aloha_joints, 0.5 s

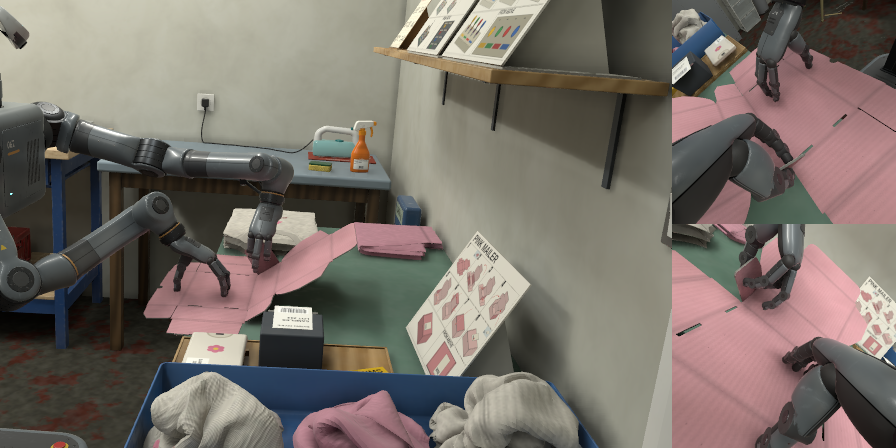R joints 26 20 -45 108 1 -86 53, 557 -30 16, 4 -1 -100, 100 3 4, 96, tips 17 -9 122, 29 106 123, 6 107 125, -18 107 121. L joints 70 23 -42 46 77 -94 -65, 673 133 61, -4 33 -94, 12 94 32, 27, tips 18 -39 121, 25 -58 122, 6 -107 124, -14 -57 118. Torso joints 588. Base. Camera 848 -1640 626, 1 97 -26, 100 1 8
[1.219, 0.406, -0.737, 0.808, 1.346, -1.632, -1.142, 0.28, 0.018, -0.039, 0.121, 0.025, -0.058, 0.122, 0.006, -0.107, 0.124, -0.014, -0.057, 0.118, 0.450, 0.347, -0.788, 1.887, 0.021, -1.499, 0.933, 1.00, 0.017, -0.009, 0.122, 0.029, 0.106, 0.123, 0.006, 0.107, 0.125, -0.018, 0.107, 0.121, 0.588, 0.000, 0.000, 0.000]

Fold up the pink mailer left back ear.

[0.991, 0.552, -0.716, 1.309, 1.232, -1.545, -0.875, 0.12, 0.018, -0.044, 0.119, 0.024, -0.049, 0.119, 0.006, -0.107, 0.124, -0.013, -0.050, 0.114, 0.449, 0.344, -0.786, 1.873, 0.032, -1.503, 0.933, 1.00, 0.018, -0.008, 0.122, 0.029, 0.106, 0.124, 0.006, 0.103, 0.125, -0.018, 0.107, 0.121, 0.587, 0.000, 0.000, 0.000]
